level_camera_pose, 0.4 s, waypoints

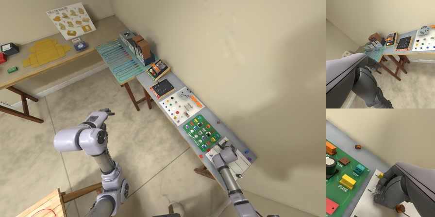R 465 892 104, 0 100 1, 82 0 57, 11, tips 15 32 124, 21 58 126, 5 59 126, -11 40 66, -27 37 59. L -290 556 178, -7 100 6, -5 5 -100, 96, tips 15 12 123, 26 -105 124, 5 -106 125, -16 -106 122, -40 -102 103. Base. Head -6 64. Camera 930, 0 90 43, 100 0 0
R616723276500600501582500557011t500500500i500500500m500500500r500500500l500500500 L428639295493600506495505400096t500500500i500500500m500500500r500500500l500500500 B500500500 E500500

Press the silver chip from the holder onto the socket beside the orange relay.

R616722276500600501581499558000t502518494i499489496m500492496r500500495l500500497 Ll500500499 B500500501
